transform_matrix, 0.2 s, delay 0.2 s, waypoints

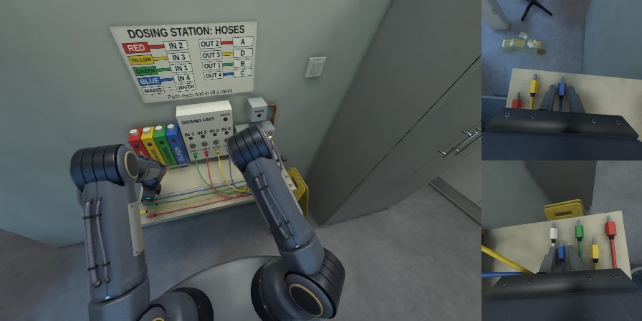R 537 -334 21, 24 -52 -82, -97 -6 -24, 24. L 533 323 17, -1 50 -87, 100 1 0, 25. Base. Camera 51 -20 706, 66 -17 -73, -25 -97 0
right matrix: -0.074 -0.968 0.238 0.537 -0.853 -0.062 -0.518 -0.334 0.516 -0.242 -0.822 0.021; gripper: 0.024
left matrix: -0.003 1.000 -0.007 0.533 0.868 0.006 0.497 0.323 0.497 -0.004 -0.868 0.017; gripper: 0.025
base: 0.000 0.000 0.000

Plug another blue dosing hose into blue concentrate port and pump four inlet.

right matrix: -0.075 -0.968 0.239 0.537 -0.853 -0.062 -0.518 -0.331 0.516 -0.242 -0.822 0.019; gripper: 0.000
left matrix: 0.006 1.000 0.002 0.533 0.868 -0.006 0.497 0.322 0.497 -0.001 -0.868 0.014; gripper: 0.000
